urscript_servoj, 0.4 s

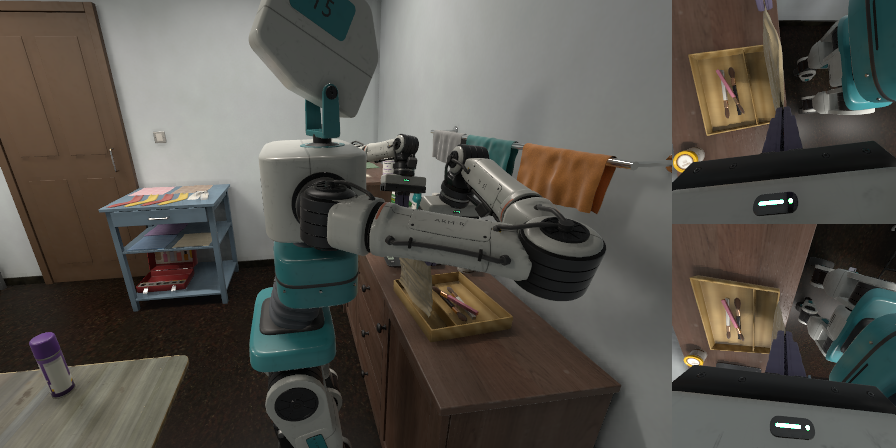R joints 86 38 -73 123 -77 90 -8, 321 -64 232, -12 24 -96, -99 -8 10, 2. L joints 84 55 -72 128 -72 88 -14, 312 133 232, -13 -30 -94, -99 -2 14, 2. Torso joints 398. Base. Camera -10 -725 588, 14 93 -35, 99 -15 -2
servoj([1.4953, 0.6563, -1.2791, 2.1386, -1.3483, 1.5731, -0.1374]) # right
rq_move(251) # right
servoj([1.4700, 0.9657, -1.2551, 2.2396, -1.2549, 1.5308, -0.2382]) # left
rq_move(251) # left
set_torso([0.398])
set_base([0.000, 0.000, 0.0000])

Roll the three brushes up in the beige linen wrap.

servoj([1.4361, 0.6601, -1.3045, 2.1331, -1.3427, 1.5554, -0.1683]) # right
rq_move(255) # right
servoj([1.4366, 0.9694, -1.3139, 2.2345, -1.2479, 1.5014, -0.2806]) # left
rq_move(255) # left
